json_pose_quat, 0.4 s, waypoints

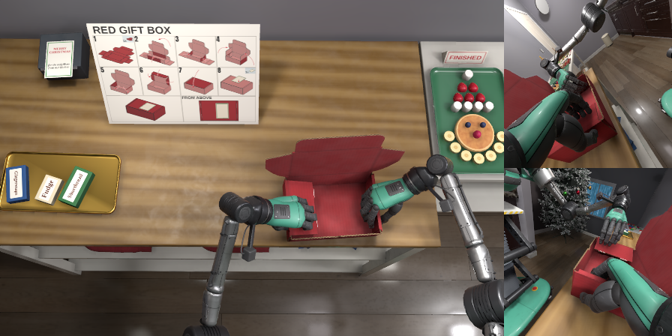R 524 -115 891, -43 18 -89, -5 97 22, 5, tips 15 36 124, 21 56 125, 4 55 125, -13 54 122, -27 65 109. L 514 99 931, 1 -20 -98, -1 98 -20, 33, tips 16 -26 123, 21 -74 125, 4 -75 124, -12 -77 122, -27 -80 109. Base. Camera 268 220 2164, 31 -2 -95, -4 -100 0
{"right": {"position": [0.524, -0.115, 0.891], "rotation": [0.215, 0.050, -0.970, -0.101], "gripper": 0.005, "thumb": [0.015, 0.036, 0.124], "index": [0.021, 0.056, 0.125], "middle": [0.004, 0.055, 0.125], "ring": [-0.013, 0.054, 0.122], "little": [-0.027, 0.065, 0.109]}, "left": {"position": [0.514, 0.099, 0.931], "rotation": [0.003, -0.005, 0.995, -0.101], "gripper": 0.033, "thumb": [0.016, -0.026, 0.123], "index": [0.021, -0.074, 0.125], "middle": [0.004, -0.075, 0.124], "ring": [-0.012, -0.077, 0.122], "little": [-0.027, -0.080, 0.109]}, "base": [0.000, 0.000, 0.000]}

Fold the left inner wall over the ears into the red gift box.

{"right": {"position": [0.524, -0.115, 0.890], "rotation": [0.216, 0.050, -0.970, -0.102], "gripper": 0.000, "thumb": [0.015, 0.050, 0.119], "index": [0.020, 0.047, 0.123], "middle": [0.004, 0.052, 0.123], "ring": [-0.013, 0.052, 0.121], "little": [-0.028, 0.066, 0.109]}, "left": {"position": [0.515, 0.100, 0.916], "rotation": [-0.012, -0.005, 1.000, -0.016], "gripper": 0.005, "thumb": [0.016, -0.041, 0.119], "index": [0.021, -0.062, 0.123], "middle": [0.004, -0.067, 0.124], "ring": [-0.012, -0.067, 0.122], "little": [-0.027, -0.069, 0.109]}}
